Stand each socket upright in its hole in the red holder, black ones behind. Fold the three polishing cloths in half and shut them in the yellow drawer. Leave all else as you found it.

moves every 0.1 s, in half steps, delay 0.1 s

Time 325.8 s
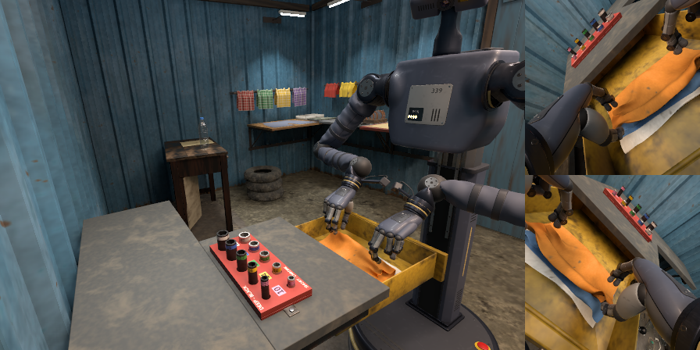C517 R557611458487599493425485436040t515519624i523574625m507574625r490540566l478539559e566568557 L578611416488599493594513533040t515481624i524426625m507426625r490460566l478461559e665568369

R500462500 L499462498e486492490
R497456499499500503500 L497456497499500503500e487492492
R497452497 L496452499
R497452497499500503500 L497452499499500503500
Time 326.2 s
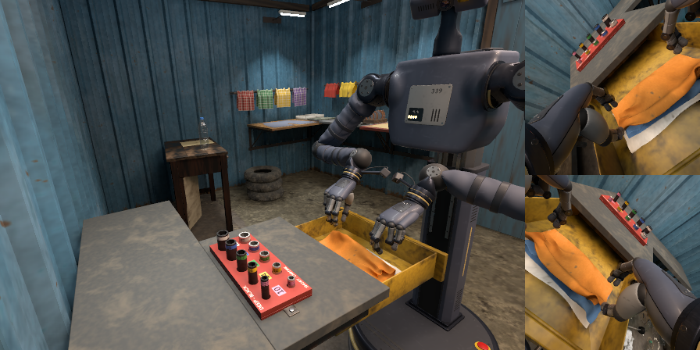C517 R557603458487599492425485436040t515519624i523574625m507574625r490540566l478539559e564567557 L578604416488599493594514533040t515481624i524426625m507426625r490460566l478461559e662566367

R497456497 L497456499499500503500
R497464499499500503500 L497464499
R498474501 L497474499
R498484501 L498486501498500501500
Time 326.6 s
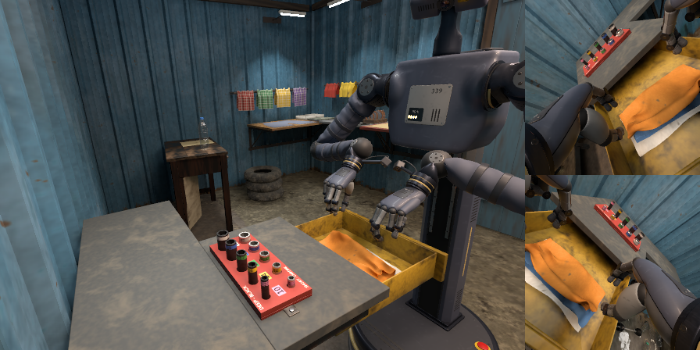C517 R557594458485599491425483436040t515519624i523574625m507574625r490540566l478539559e562567555 L578594416486599493593516533040t515481624i524426625m507426625r490460566l478461559e660566367

L498494501
L500498500
hold
hold
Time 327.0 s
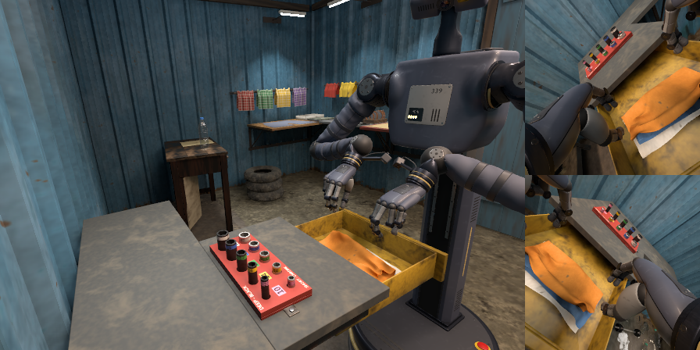C517 R556592458485598491425483436040t515519624i523574625m507574625r490540566l478539559e561567555 L577592415486599492593516532040t515481624i524426625m507426625r490460566l478461559e659565367

R496498501 L503502503501498502500t500495500i500505500m500505500
R491496503 L507502508499498504500
R480494509498502501500 L511504515497498509500i500505500
R470492512 L515506520494496515500t500496500i500505500m500505500
R463488517498502501500e481468525 L519508525494496519500i500504500
